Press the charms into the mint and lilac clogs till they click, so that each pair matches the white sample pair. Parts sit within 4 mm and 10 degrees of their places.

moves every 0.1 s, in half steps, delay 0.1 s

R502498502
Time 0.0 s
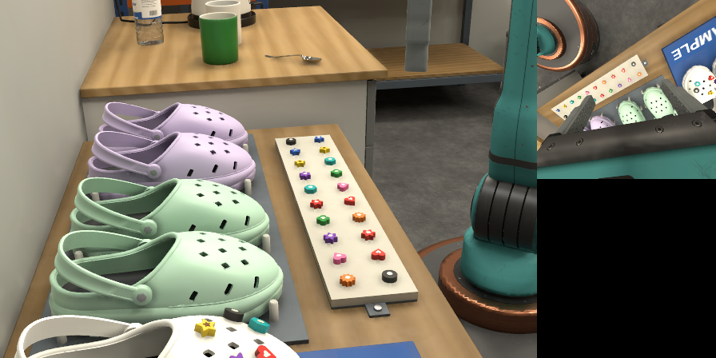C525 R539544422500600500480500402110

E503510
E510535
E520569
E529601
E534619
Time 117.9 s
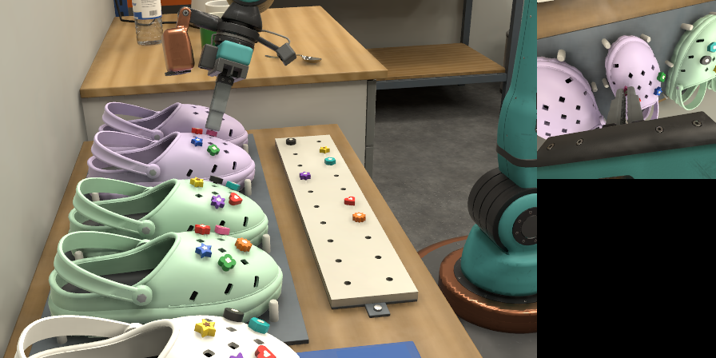C525 R476590497472588462523468408006

R597486431517498490500
R607506415520498486500
R613518408523498483500
R613520405525496481500
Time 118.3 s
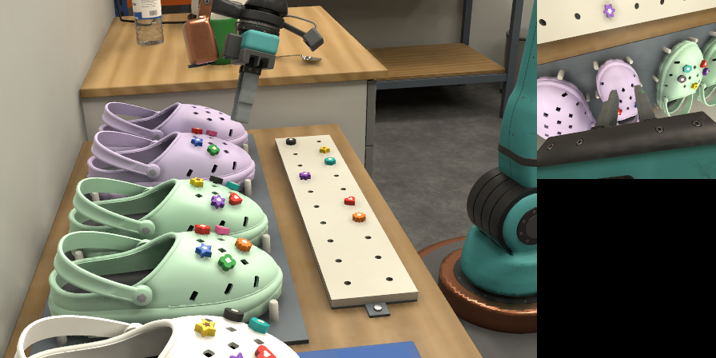C525 R490585488477593470522475406027

R614524405527496480500
R612528404527496479500
R612534404525498481500
R609540408523498481500
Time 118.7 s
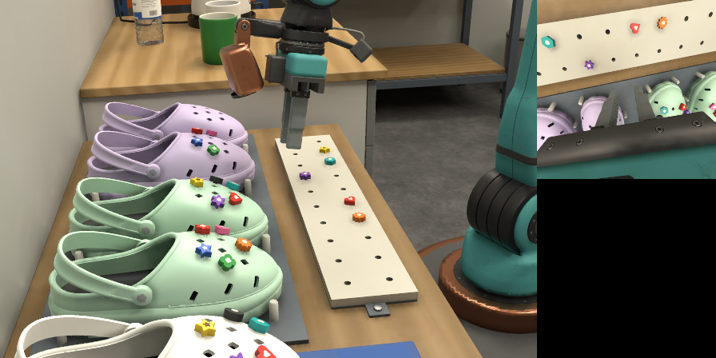C525 R508589472488598484522487403027

R598546419520498484500
R580552434515498487500
R555550455510498490500
R532544475506498493500
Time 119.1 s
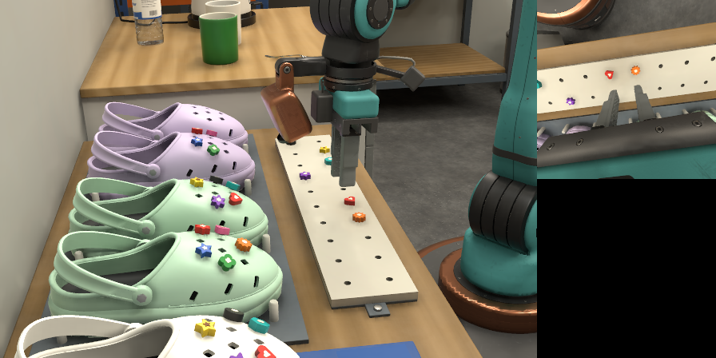C525 R525597457497600497522498402027

R514526491
hold
hold
R502498500
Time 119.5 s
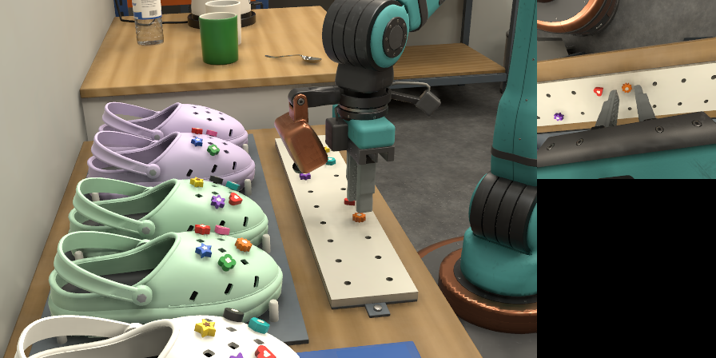C525 R529603454500600500523500403027

hold
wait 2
R502516500
R502530500
R502532500500502500500
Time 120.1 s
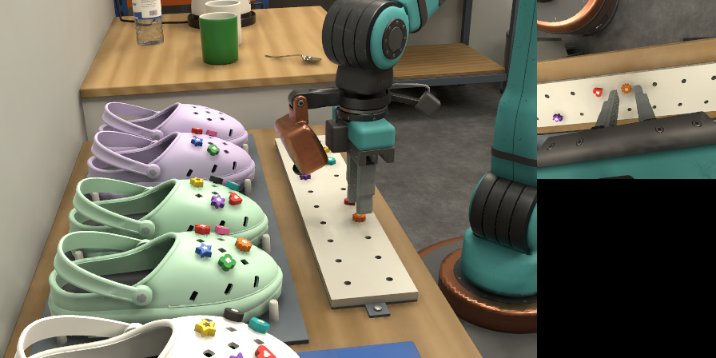C525 R529605454500600500523500403027

R500518500500502500474
R501504502
hold
hold
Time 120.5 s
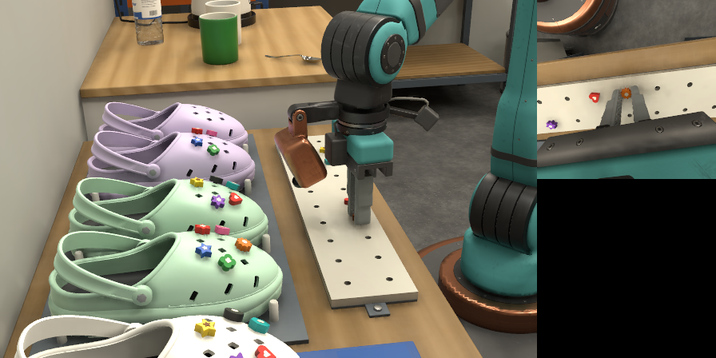C525 R529608454500600500522500402017

R502494500
R502476502
R497450505499500504500
R476420523500502510500
R453404543500504516500
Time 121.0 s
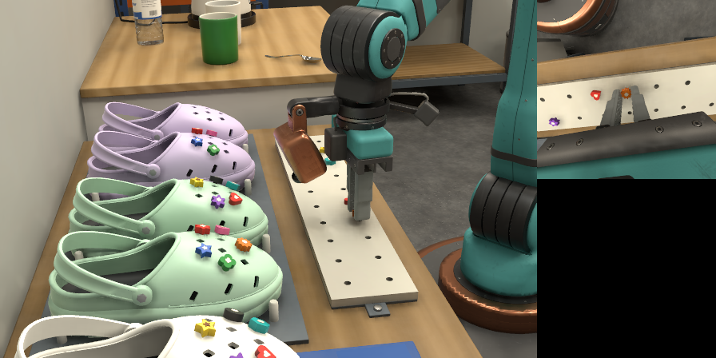C525 R529605454500600500522500402017

R424410565499506522500
R407426580500508527500
R396446589500510531500
R390460593500510533500
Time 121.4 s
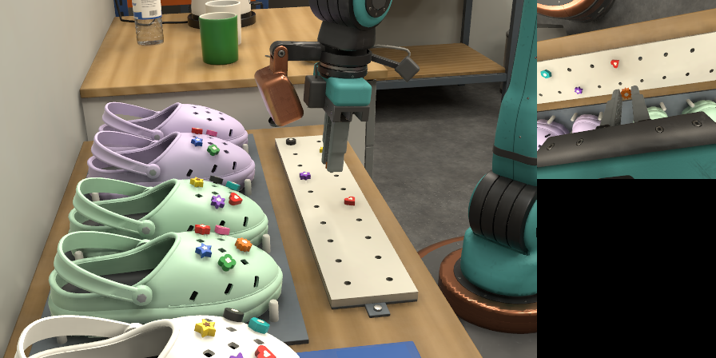C525 R518590463489599499519501402017

R386470596498508532500
R386478595499508530500
R392490585498506526500
R405504572499506522500
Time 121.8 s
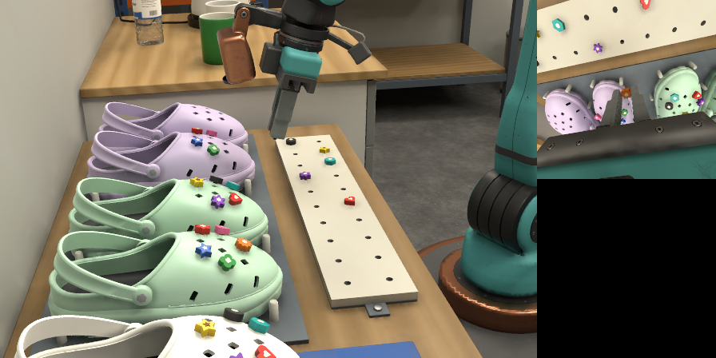C525 R499585479472596499513503401017

R431516550
R456522531501504510500
R478518514
hold
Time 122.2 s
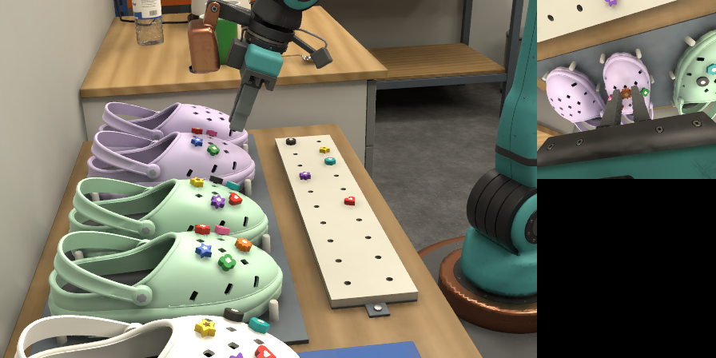C525 R485586488463593500510504401017

hold
hold
R496508498
R492518497
R490524497
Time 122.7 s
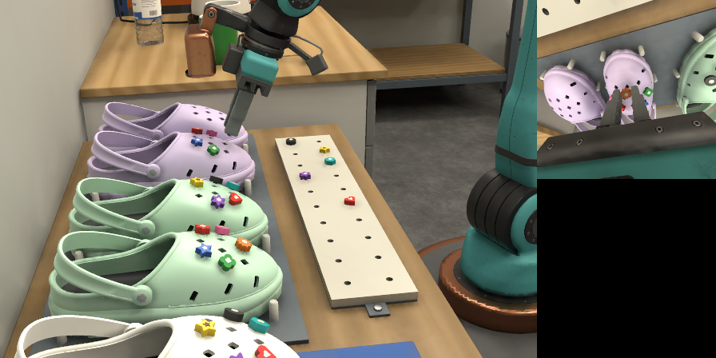C525 R484588489461592500510504401017

R492520499
hold
hold
hold
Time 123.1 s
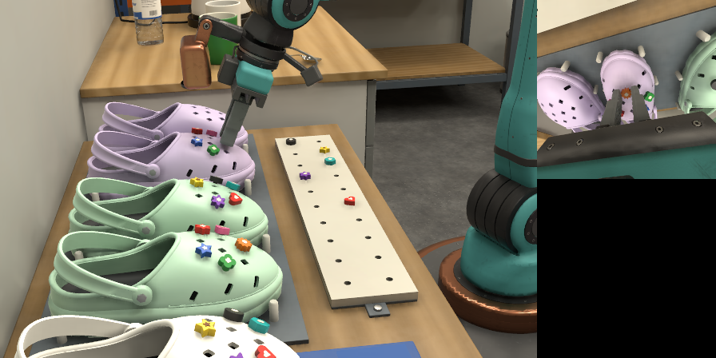C525 R482592489461592500510504401017

hold
R502498502500498500510
R502498502500498500507
hold
R502498500
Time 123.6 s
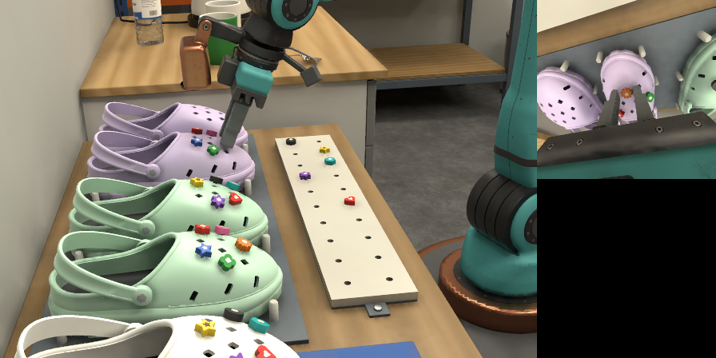C525 R482592489462592500510504401024

R504492500
R506484501
R508480501
hold
hold
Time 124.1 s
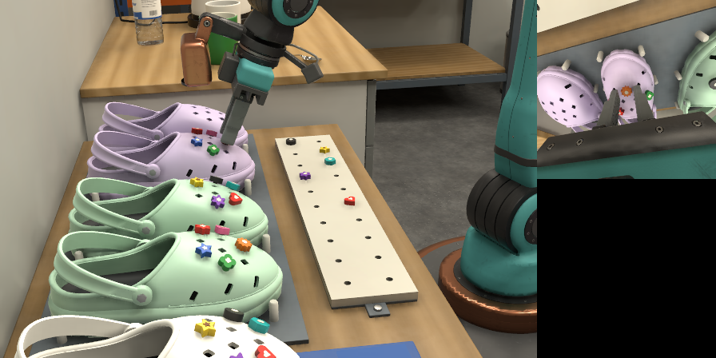C525 R482590489461592500510504401024

hold
R502496502500500500484
hold
hold
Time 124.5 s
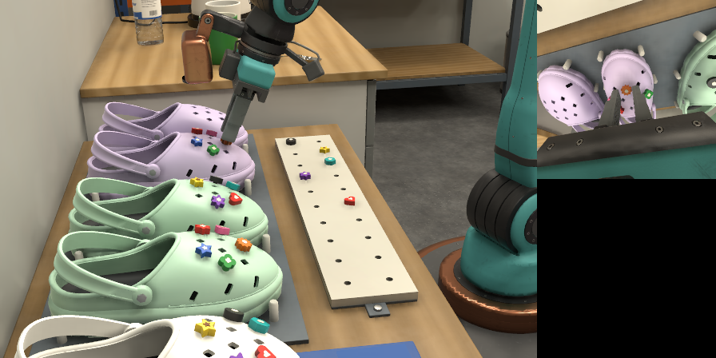C525 R482590489462592500510504401010

hold
R502498500
R502504500
R500514500
R496526502
R494532501
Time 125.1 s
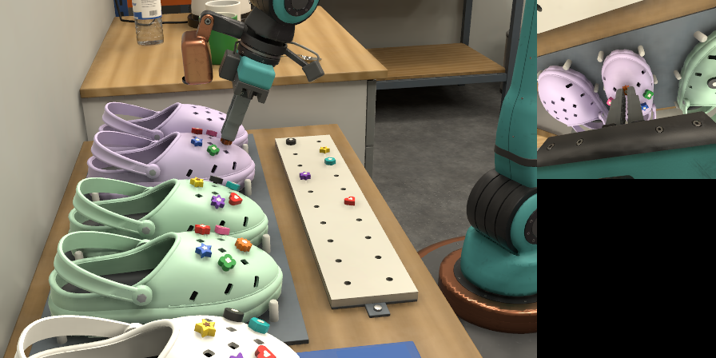C525 R482591489462592500510504401006

R496532502
hold
R494532499
hold
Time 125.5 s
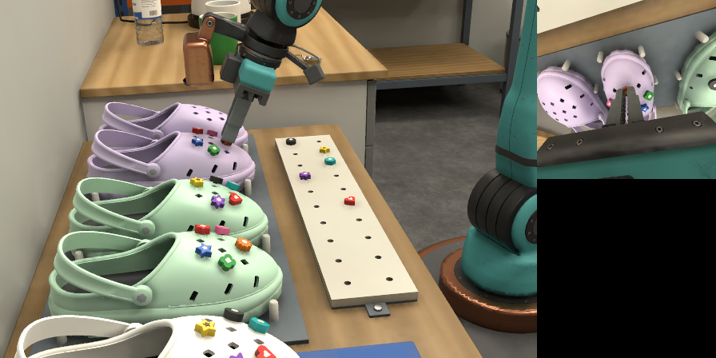C525 R483591489460592500510504401006

hold
R502492500
R514458503500502496521
R544450525499502492500
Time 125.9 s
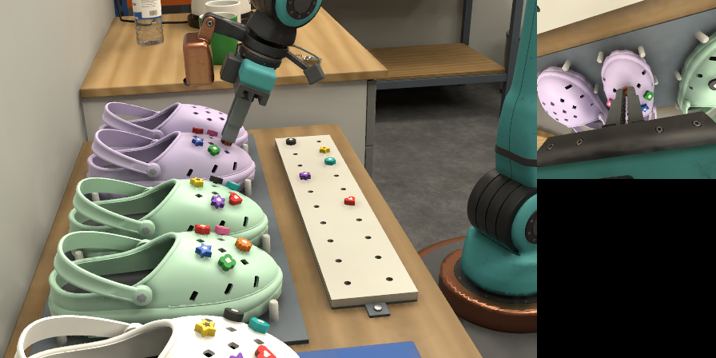C525 R482591489461592500510504401006

R579460548500502484500
R609494573498502476500
R620520584499502466500
R626538591500502462500
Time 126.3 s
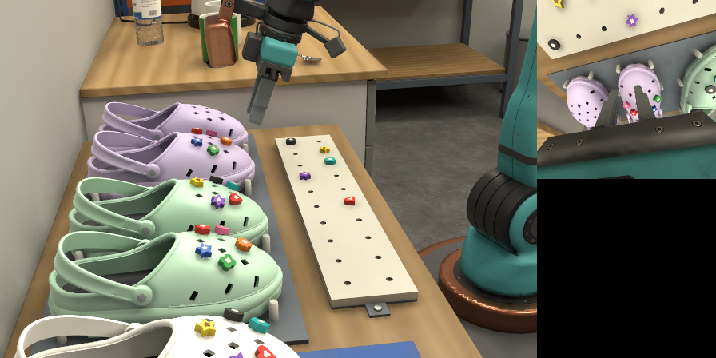C525 R495586497470595500509503400027

R624546588500502460500
R611556579499502464500
R592564567501502468500
R562562546500502478500
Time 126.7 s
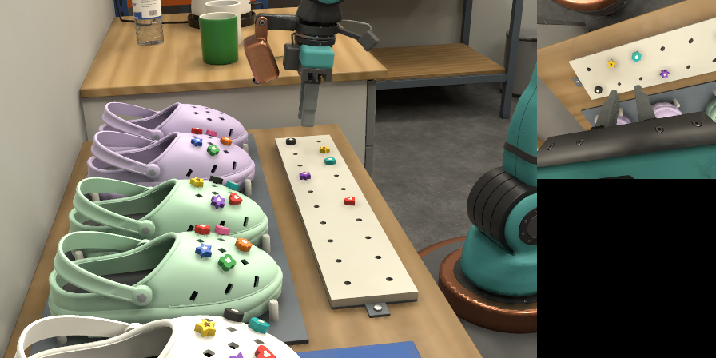C525 R515594511491600499509500400027

R536552525501500486500
R515532509
hold
hold
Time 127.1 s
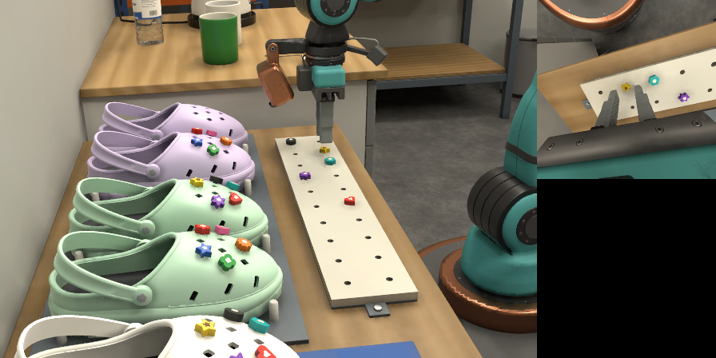C525 R521603516500600500509500400027

hold
R502516500
R502532500500502500500
R502534500
R500520498500500500473
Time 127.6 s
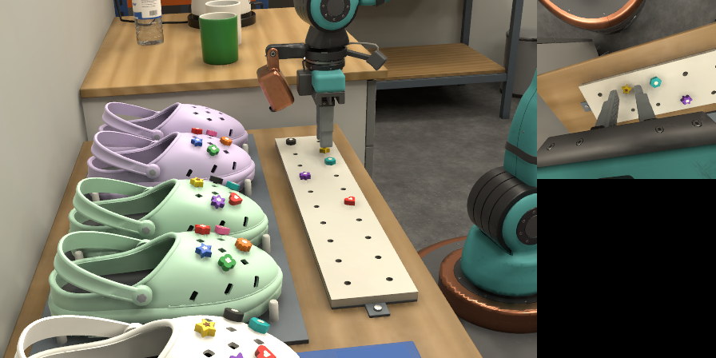C525 R521605516500600500509500400027

R502506500500500500500
R502500500
hold
R502496500
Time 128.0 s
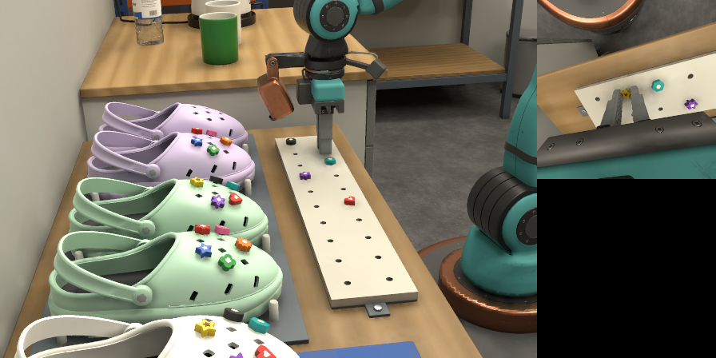C525 R521608516500600500508500400016

R500476500
R496452500500502502500
R474420504500506506500
R445402510497510510500
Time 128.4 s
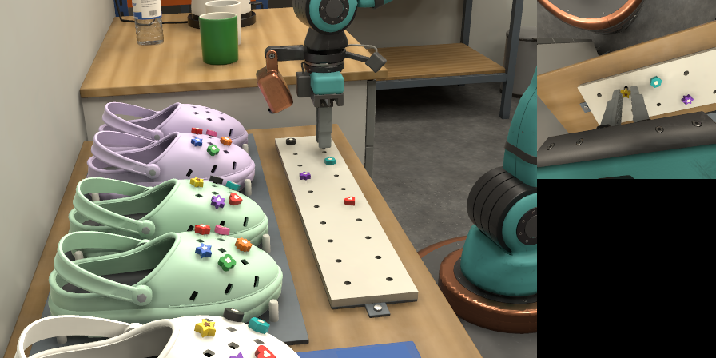C525 R521604516499600500507500400016

R411404516497516514500
R389418518495518516500
R373436520495520518500
R364448520494520520500
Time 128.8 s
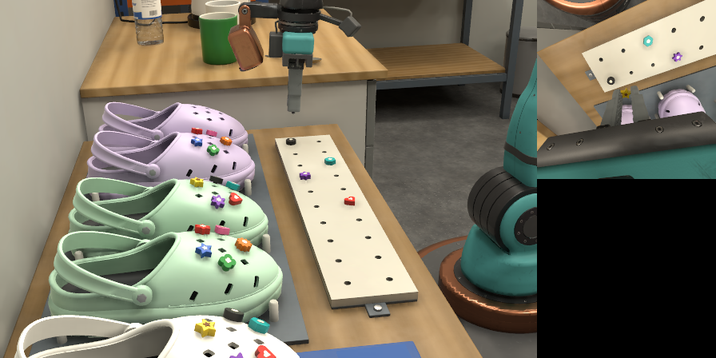C525 R506588518492600498499498400016

R361458522495520520500
R361468522493520518500
R373482519495516516500
R389496517495512513500
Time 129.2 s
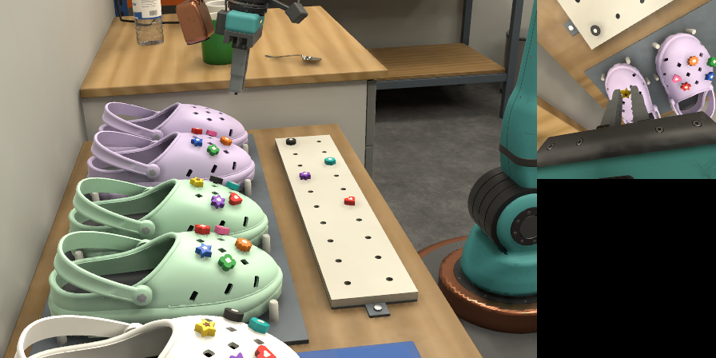C525 R482581522481598496487493401016

R421510511497508510500
R450518506
R478516502
hold
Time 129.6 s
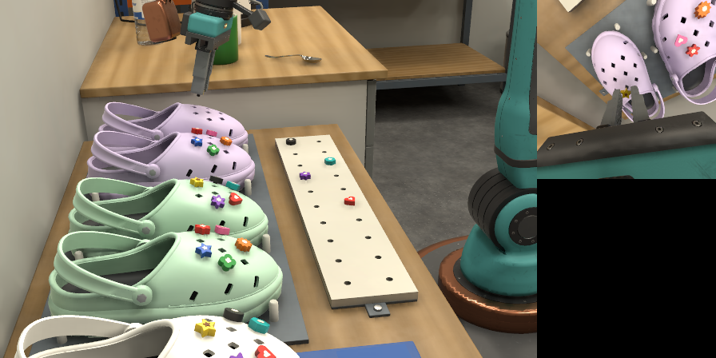C525 R468583524476597495483491402016

hold
R502498502
hold
R502500502
R500510500500502500500
R496520499
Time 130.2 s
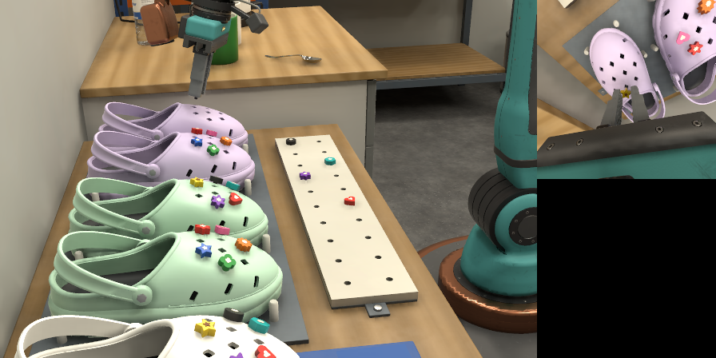C525 R467584524476597495483491402016

R494524499
R496520499
hold
hold
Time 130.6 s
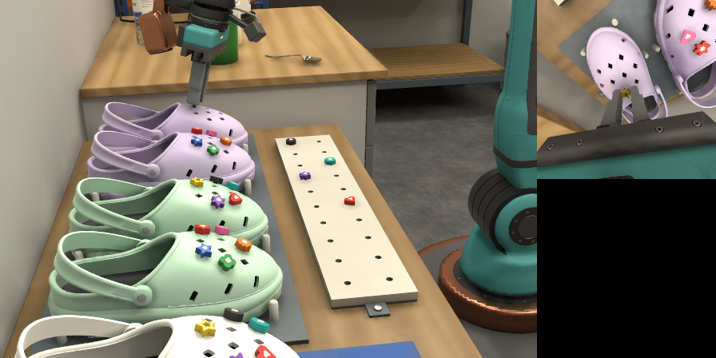C525 R466588523476597495482491402016

hold
hold
R500498500500500500510
R500498500500500500507
hold
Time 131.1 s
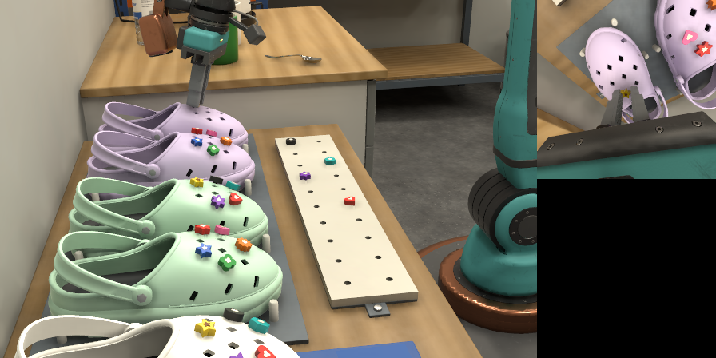C525 R466588523476597495482491402022

R502498502
R504492501
R507484503
R507480503
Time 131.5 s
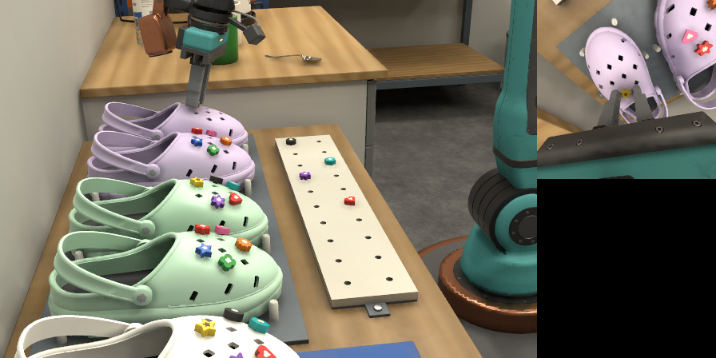C525 R466588523476597495482491402023

hold
hold
hold
R502498500500500500485
hold
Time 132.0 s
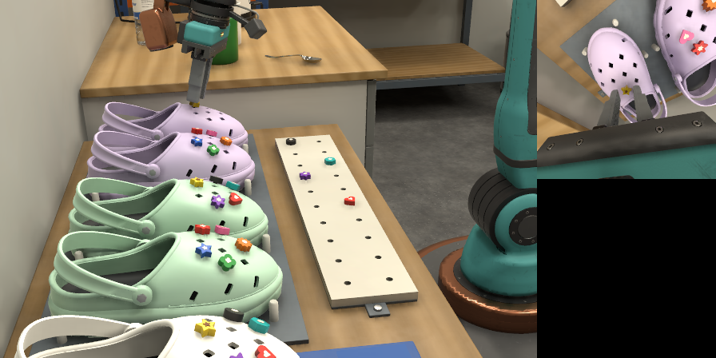C525 R467586524476597495482491402023

hold
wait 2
R500504502
R498514502
R498526500
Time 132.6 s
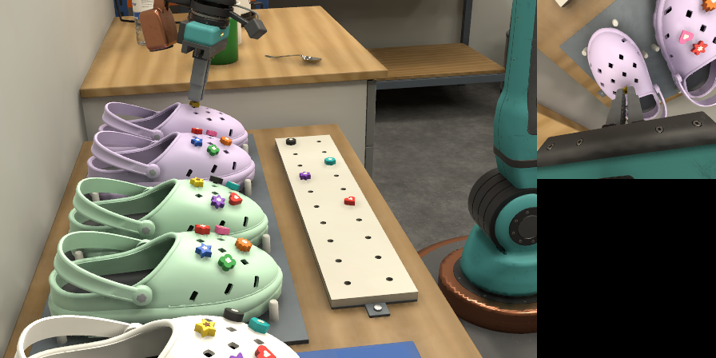C525 R467586523476597495482491402006

R498532500
R498534498
hold
R498534498500500498500
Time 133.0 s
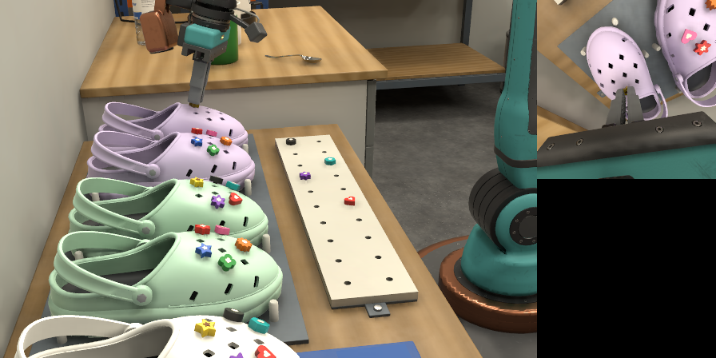C525 R467587524474597495482490402006

hold
hold
R502494502
R512460498499500496521
R539452479499502494500
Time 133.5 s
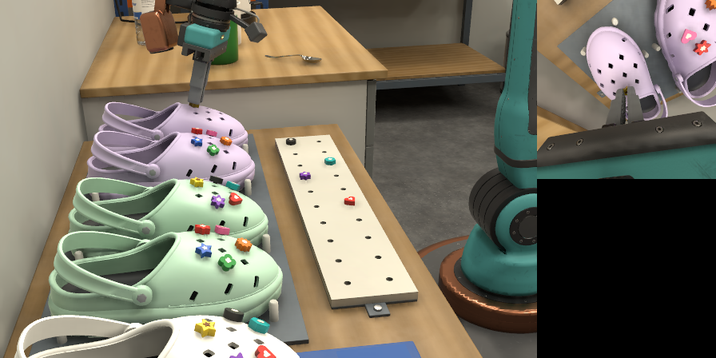C525 R466587524475597495482490402006

R573462454501504494500
R601494429502508489500
R614518417501512484500
R616532411500514480500
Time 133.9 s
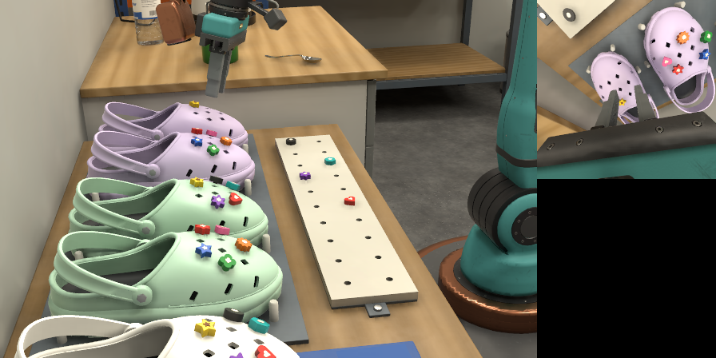C525 R478583516479598496479492403027

R619540411501516477500
R617546410503516479500
R613552414502514479500
R602560424501512483500
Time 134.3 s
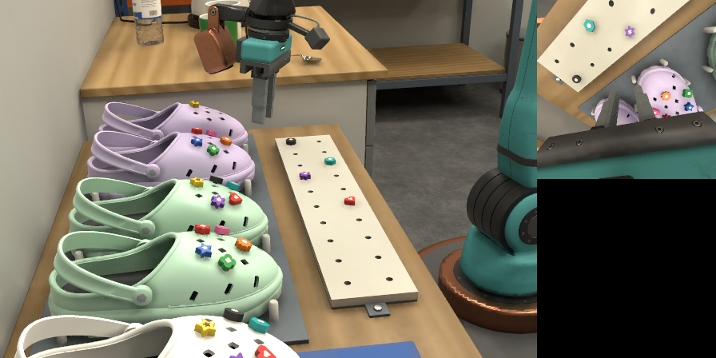C525 R498590500491600499469496405027

R583562438499510485500
R557558458500508489500
R531548475
R513530490
